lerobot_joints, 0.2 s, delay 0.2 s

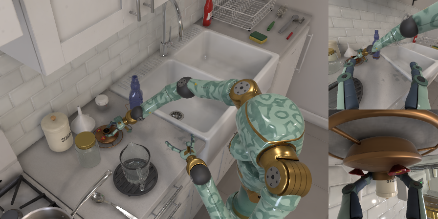R joints 60 51 -98 50 -97 -6 102, 537 -394 36, 85 0 -53, 0 100 0, 28, tips 0 -19 96, 0 19 96. L joints 22 20 -56 127 -134 33 -102, 261 -143 224, 21 -98 -7, -98 -21 0, 83, tips 0 50 96, 0 -49 97. Torso joints 524. Camera 439 616 1128, -11 -71 -70, -99 15 1
{"right_j1.pos": 60.4, "right_j2.pos": 51.0, "right_j3.pos": -98.1, "right_j4.pos": 50.2, "right_j5.pos": -97.0, "right_j6.pos": -5.7, "right_j7.pos": 102.1, "right_grip.pos": 33, "right_thumb_x.pos": 0.0, "right_thumb_y.pos": -19.3, "right_thumb_z.pos": 95.8, "right_index_x.pos": 0.0, "right_index_y.pos": 19.3, "right_index_z.pos": 96.4, "left_j1.pos": 21.6, "left_j2.pos": 20.1, "left_j3.pos": -56.4, "left_j4.pos": 127.3, "left_j5.pos": -134.0, "left_j6.pos": 32.8, "left_j7.pos": -102.4, "left_grip.pos": 100, "left_thumb_x.pos": 0.0, "left_thumb_y.pos": 49.6, "left_thumb_z.pos": 96.4, "left_index_x.pos": 0.0, "left_index_y.pos": -49.3, "left_index_z.pos": 96.7, "t1.pos": 524.1}

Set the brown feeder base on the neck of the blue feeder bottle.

{"right_j1.pos": 76.0, "right_j2.pos": 55.6, "right_j3.pos": -119.5, "right_j4.pos": 62.1, "right_j5.pos": -56.6, "right_j6.pos": -10.1, "right_j7.pos": 72.0, "right_grip.pos": 16, "right_thumb_x.pos": 0.0, "right_thumb_y.pos": 10.0, "right_thumb_z.pos": 80.1, "right_index_x.pos": 0.0, "right_index_y.pos": -19.7, "right_index_z.pos": 69.3, "left_j1.pos": 21.6, "left_j2.pos": 20.2, "left_j3.pos": -56.4, "left_j4.pos": 127.3, "left_j5.pos": -134.0, "left_j6.pos": 32.7, "left_j7.pos": -102.5, "left_grip.pos": 100, "left_thumb_x.pos": 0.0, "left_thumb_y.pos": 49.7, "left_thumb_z.pos": 96.4, "left_index_x.pos": 0.0, "left_index_y.pos": -49.4, "left_index_z.pos": 96.7, "t1.pos": 524.4}
